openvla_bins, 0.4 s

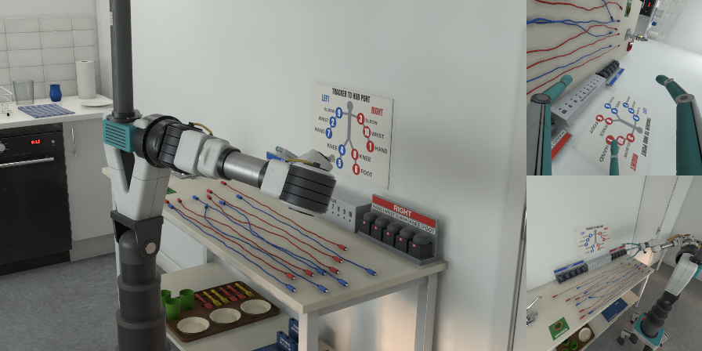R 121 -21 2097, -5 0 100, 15 -99 1, 175, tips 0 -96 200, 83 48 200, -83 48 200. Base. Camera 838, 0 -96 -29

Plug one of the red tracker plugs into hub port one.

166 119 166 111 144 152 255 128 128 128 128 128 128 128 128 128 128 128 128
